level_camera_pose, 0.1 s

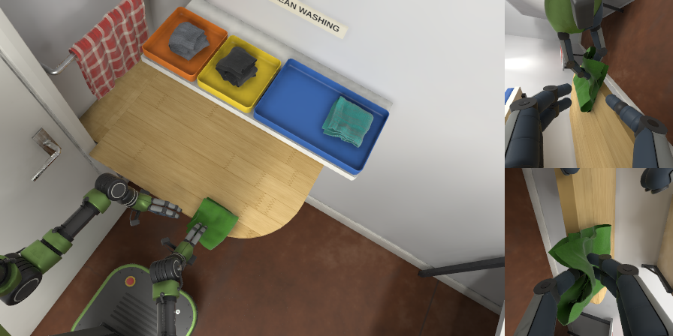R -39 1265 254, 47 36 81, 18 -93 31, 0, tips 0 -9 147, 12 5 148, -12 7 148. L -135 1233 298, 91 34 -23, -33 94 8, 49, tips 0 34 146, 12 -33 146, -12 -33 147. Base. Camera 1284, 11 93 36, 99 -11 0
R490816313547536581518407531000t500500500i500500500m500500500 L466808325591534477467594508049t500500500i500500500m500500500 B500500500

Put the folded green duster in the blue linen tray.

R490812313547536581518407531000t500521490i500484492m500483492 L466804324591534477467594508050t500499500
